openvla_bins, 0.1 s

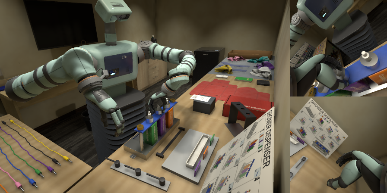R -93 87 471, 6 91 40, 71 24 -66, 48, tips 13 9 105, 20 69 105, 6 70 105. L 62 66 807, 6 91 41, 94 8 -32, 32, tips 13 -15 105, 20 -60 105, 5 -60 105. Base. Camera 544, -6 -92 -40

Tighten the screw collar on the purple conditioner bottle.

128 128 128 128 128 128 152 128 128 128 128 128 128 128 128 128 129 128 128 125 93 112 112 129 129 128 128 127 128 128 127 128 128 128 128
